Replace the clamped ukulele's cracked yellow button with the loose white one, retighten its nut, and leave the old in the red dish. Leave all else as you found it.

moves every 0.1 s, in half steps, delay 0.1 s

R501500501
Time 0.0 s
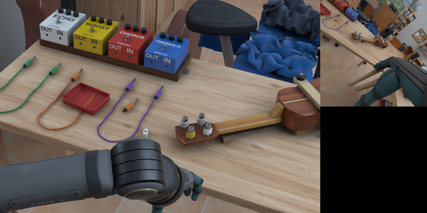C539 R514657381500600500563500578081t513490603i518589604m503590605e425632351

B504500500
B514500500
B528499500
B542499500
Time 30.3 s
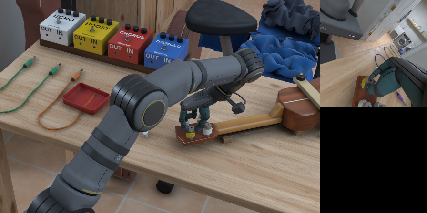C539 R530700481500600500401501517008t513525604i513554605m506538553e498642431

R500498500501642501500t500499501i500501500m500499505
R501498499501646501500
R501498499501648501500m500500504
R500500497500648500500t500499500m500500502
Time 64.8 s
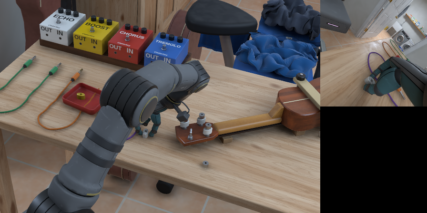C539 R502715492500600500401500515006t513526605i513552606m505536562e494638428

R501496499t500502499i500496499
R501482499t500506498i500492497
R500462500500502500500t501512496i502488495m500500498
R503426500500510500500t501516494i502486494m500500497
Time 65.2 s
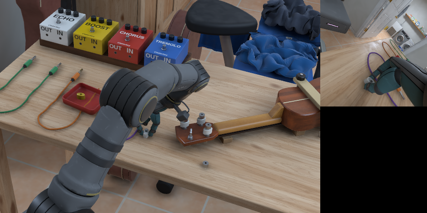C539 R502715492500600500401500515003t513527605i513549606m505536562e493638428

R508398497500524500500
R535384485500550500500t502516495i502486495m500500497
R564390474500576500500t502514495
R598420459499596501500m500500497
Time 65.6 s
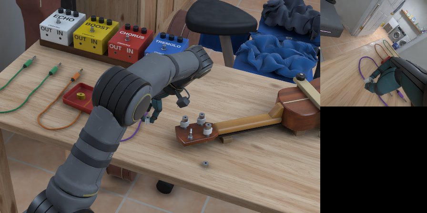C539 R503701492500600500404500526002t512528604i513549606m505536559e490633423

R617454449499606501500
R622486447500610500500
R609506452500604500500i503485494m500500497
R579522466500584500500
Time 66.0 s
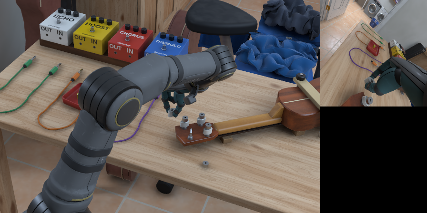C539 R520691485500600500432500573002t513528604i513549606m505536556e486628414

R548532479500560500500
R522526490
R510516495m500501499
hold
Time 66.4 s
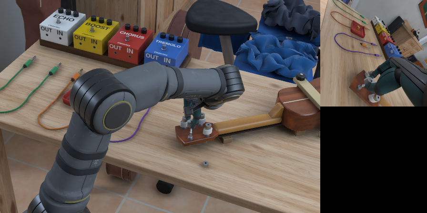C539 R530695480499600500465500594002t512528604i515548606m505537554e483626410

R501502501500502500500
R500500500
hold
hold
R501500501500502500500
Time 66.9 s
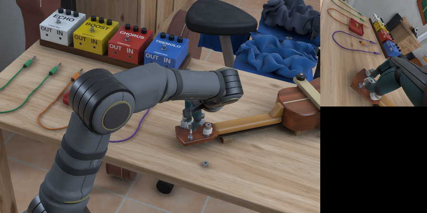C539 R530696480500600500467500594002t512528604i515548606m505538553e483626410

R500502503500506500500
R500504503500510500500t503515495
R500506503500512500500
R501506501500510500500
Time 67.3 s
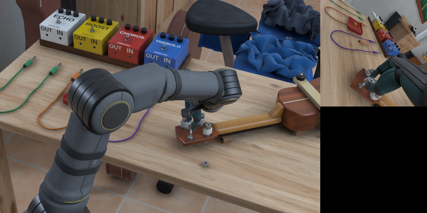C539 R530697480500600500470500596002t513528604i515548606m505538553e483626410

R501506501
R500506500
R500506500500502500500
R500506500
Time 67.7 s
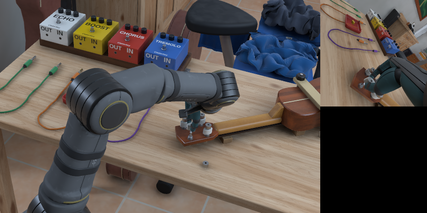C539 R530698481500600500474500597002t513528604i515548606m505538553e482626410

R500508500
R500510500
R500512500
R503512500t504515495
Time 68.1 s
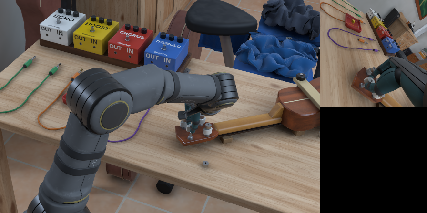C539 R530699481500600500474500597002t513528604i515548606m505538553e482626410

R503512500
R503510500
R500510500
R500512500
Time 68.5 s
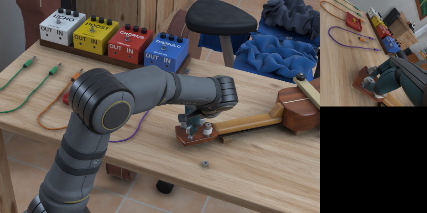C539 R530701481500600500474500597002t514528604i515548606m505538553e483626410

R500512500
R500512500
R500512500
R500510500
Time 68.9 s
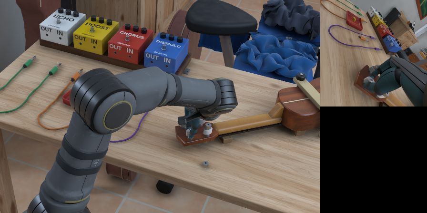C539 R530703481500600500474500597002t514528604i515548606m505538553e484626411

hold
hold
hold
Rt501511497i500489496
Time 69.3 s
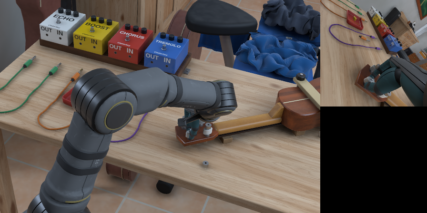C539 R530704481500600500474500597002t514528604i515548606m505538553e484626411

R500500500500498500500t501504499i500496499
Rt500499500i500501500
R501498499500500500500t500499500i501501500
R501488499t500498500i501502500
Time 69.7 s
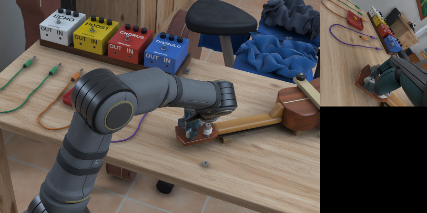C539 R530704481500600500474500596005t514526605i514550606m505538553e484626411

R501476499t500498500i500502500
R501454499500496500500t500495500i500507500m500500501
R507438493500488500500t500495500i499507500m500499505
R524438467500466500500t499497500m500498506
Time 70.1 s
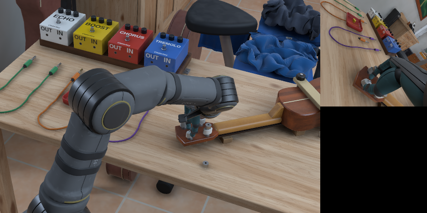C539 R530699480500600500473500596010t514523605i514554606m505537554e483626410

R545454441500444500500m500499506
R555490426500426500500i499501499m500500505
R554524427500420500500
R538548448501426501500
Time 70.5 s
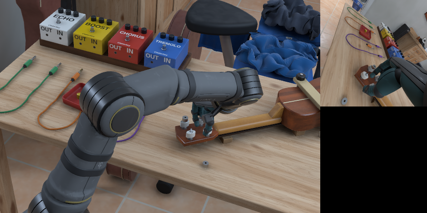C539 R536693472500600500446500584013t513521605i513558606m505536561e487628411

R522556469501438501500
R509544487500458500500
hold
hold
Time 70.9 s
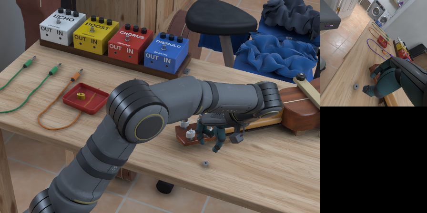C539 R540701467500600500422500562014t513521605i513558605m505536562e498633414

hold
hold
hold
R500518497
R500538494
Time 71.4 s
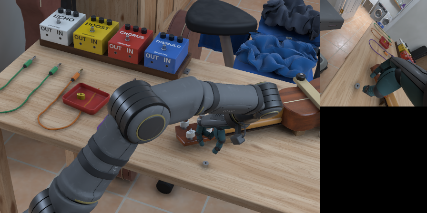C539 R540702467500600500420500561014t513521605i513558605m505536562e498634414

R500558494
R500566497
R499560499
R500548500
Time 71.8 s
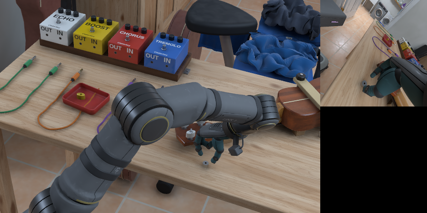C539 R540711466500600500420500561014t513521605i513558605m505536562e500635415

R500528500
hold
hold
hold
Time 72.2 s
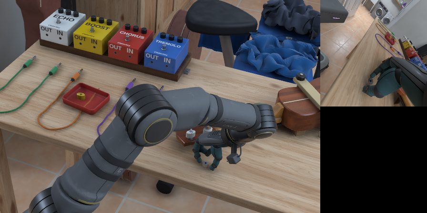C539 R540715466500600500420500561014t513521605i513558605m505536562e502637415

hold
Rt500506500i500496500
R500500500500498500500
Rt500506500i500496500
R500500500500500500500t500506500i500496500
Rt500505500i500496500
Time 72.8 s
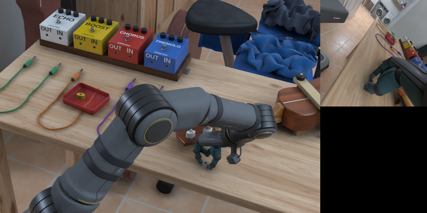C539 R540715466500600500420500560007t513526605i513555605m505536562e502637415

Rt499505499i500496500
Rt500503499i500498499
R503496500t500506498i501494498m500500499
R501482499500494500500t501510496i502490496m500500497
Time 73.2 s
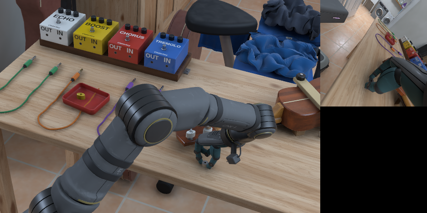C539 R539715466500600500420500560003t513529605i513553606m505536562e502637415

R500462500500486500500t501511496i502490497
R499428504500468500500i501490497m500500497
R494398510500452500500m500500497
R483382528500440500500
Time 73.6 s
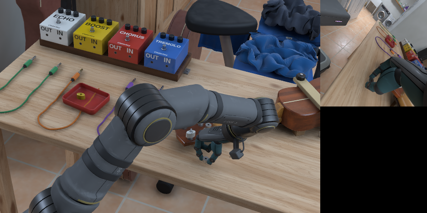C539 R539710466500600500416500555001t513530604i514552605m505536559e501636415

R467386546499432501500m500500497
R454424566499430501500
R449468572499432501500
R458508559500440500500m500500498
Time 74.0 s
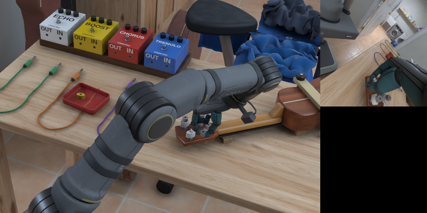C539 R536693472500600500403500523001t513531604i513552605m506536556e502639420

R474528538500452500500
R487526518501470501500
R495516509t501509497i502489497m500501499
R499506501
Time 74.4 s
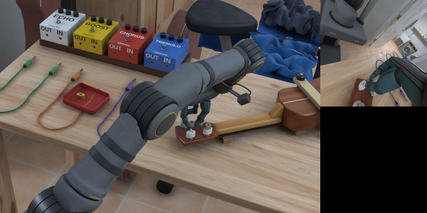C539 R530695480500600500400500494001t513531604i513552605m506537554e503644428

R500502500500498500500
hold
hold
hold
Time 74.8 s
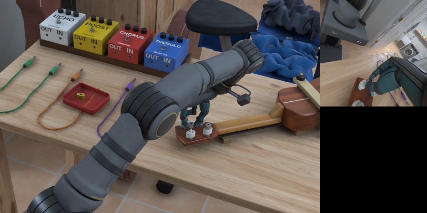C539 R530696480500600500400500492002t513530604i513552605m506537553e503645428

R503502500
R506504500
R504506498
R503506500
hold
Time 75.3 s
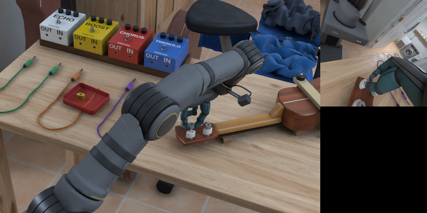C539 R530697480500600500400500492002t513530604i513552605m506537553e504645428

R500504500
R500504500
R500506500
R501506499
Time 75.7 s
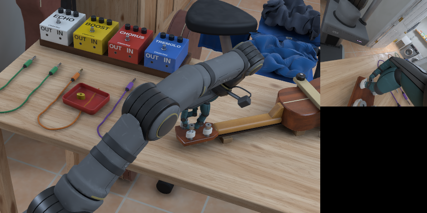C539 R530698480500600500400500492002t513530604i513552605m506537553e504645428

R501508499
R501506499
R500506500
hold
